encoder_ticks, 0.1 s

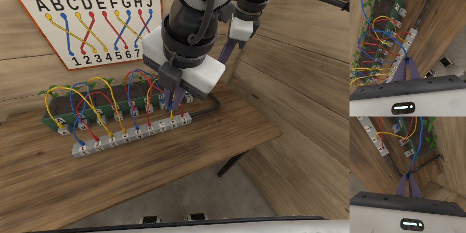R joints 117 35 -99 79 -81 86 -28, 592 -198 263, 32 3 -95, 90 -31 30, 11. L joints 127 8 -94 103 -74 91 58, 394 -7 249, 36 12 -93, -52 -80 -30, 11. Torso joints 321. Base. Camera 149 -4 468, 67 -3 -74, -5 -100 0
3381,2441,925,2949,1126,3028,1730,11,3496,2136,979,3224,1202,3087,2711,11,321,0,0,2048

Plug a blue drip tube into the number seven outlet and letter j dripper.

3350,2425,942,2926,1116,2949,1800,0,3530,2153,967,3253,1162,3057,2792,1,321,0,0,2048
